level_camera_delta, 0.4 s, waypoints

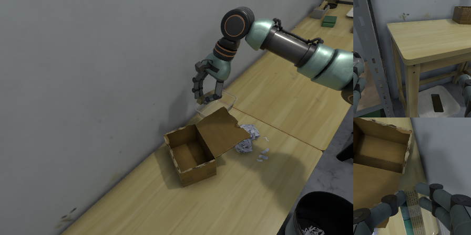R 31 425 477, -40 92 -6, -55 -19 81, 13, tips 0 -16 145, 12 13 146, -12 16 146. L -104 577 -318, -42 29 86, 90 5 42, 126, tips 0 75 145, 12 -74 147, -12 -74 147. Camera 613, -9 73 68, 99 13 0

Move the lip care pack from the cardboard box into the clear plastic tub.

R542548581479536520487t500509497i500492497m500493498 L500500500500500500500
